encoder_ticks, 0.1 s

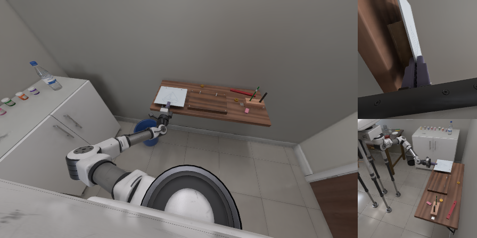R joints -82 78 126 107 -121 44 -44, 810 190 37, 100 0 -1, 1 0 100, 2. Torso joints 625. Base. Camera 244 14 626, 60 11 -79, 18 -98 0
1114,2932,3477,3261,671,2548,1552,2,625,0,0,2048

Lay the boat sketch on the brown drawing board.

1111,2940,3471,3271,659,2546,1559,0,625,0,0,2048
